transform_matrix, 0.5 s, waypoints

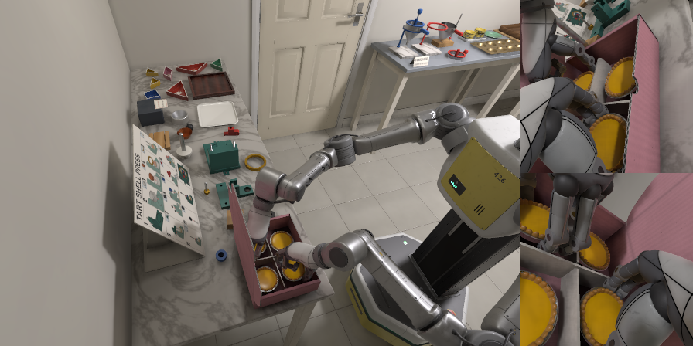R 831 -33 835, 16 -7 -98, 43 90 1, 59, tips 12 11 134, 27 86 136, 7 87 135, -11 44 66. L 725 72 835, 13 12 -98, -65 76 0, 59, tips 12 -13 134, 26 -88 135, 7 -89 135, -11 -45 66. Base. Camera 940 428 1680, -17 -67 -73, -98 22 3
right matrix: -0.889 0.429 0.161 0.831 0.424 0.903 -0.069 -0.033 -0.175 0.006 -0.985 0.835; gripper: 0.059; thumb: 0.012 0.011 0.134; index: 0.027 0.086 0.136; middle: 0.007 0.087 0.135; ring: -0.011 0.044 0.066
left matrix: -0.749 -0.649 0.134 0.725 -0.638 0.761 0.118 0.072 -0.179 0.002 -0.984 0.835; gripper: 0.059; thumb: 0.012 -0.013 0.134; index: 0.026 -0.088 0.135; middle: 0.007 -0.089 0.135; ring: -0.011 -0.045 0.066
base: 0.000 0.000 0.000

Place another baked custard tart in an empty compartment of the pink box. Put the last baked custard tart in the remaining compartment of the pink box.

right matrix: -0.888 0.430 0.162 0.831 0.424 0.903 -0.069 -0.033 -0.176 0.008 -0.984 0.827; gripper: 0.044; thumb: 0.010 0.015 0.134; index: 0.026 0.084 0.136; middle: 0.007 0.085 0.135; ring: -0.011 0.044 0.067
left matrix: -0.749 -0.649 0.136 0.725 -0.638 0.761 0.118 0.073 -0.180 0.001 -0.984 0.827; gripper: 0.044; thumb: 0.010 -0.017 0.134; index: 0.026 -0.086 0.135; middle: 0.007 -0.088 0.135; ring: -0.011 -0.044 0.066
